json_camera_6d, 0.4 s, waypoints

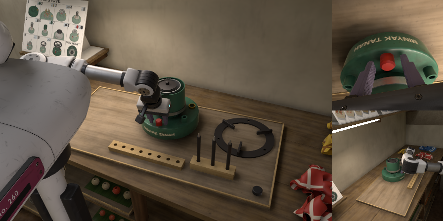R -28 38 1104, 14 56 82, -96 -12 25, 46. Base. Camera 779, -5 -80 -60
{"arm": {"position": [-0.028, 0.038, 1.104], "rotation": [-0.241, 0.823, -0.515, -0.960, -0.123, 0.253], "gripper": 0.046}, "base": [0.000, 0.000, 0.000]}

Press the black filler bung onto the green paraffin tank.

{"arm": {"position": [-0.029, 0.032, 1.100], "rotation": [-0.243, 0.821, -0.517, -0.959, -0.125, 0.253], "gripper": 0.046}, "base": [0.000, 0.000, 0.000]}
